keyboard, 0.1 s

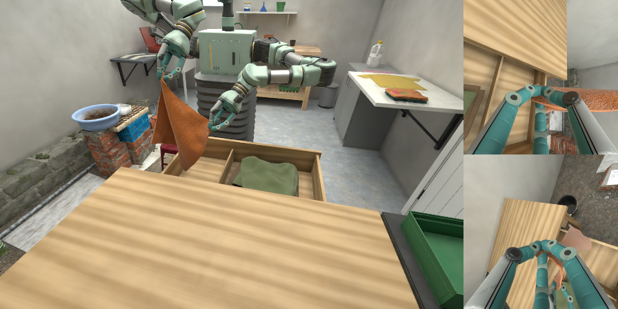R -232 181 730, -42 71 -57, 36 70 62, 0, tips 0 -4 148, 6 4 148, -8 8 147. L -68 354 696, -59 61 -52, -51 -79 -34, 0, tips 0 6 147, 6 -2 147, -9 -6 148. Base. Camera 1358, 0 57 82, 100 -1 0

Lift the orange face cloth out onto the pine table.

R> a2 f1 i1 q3 j1 z52 L> d3 r5 s1 k1 e1 l1 z52
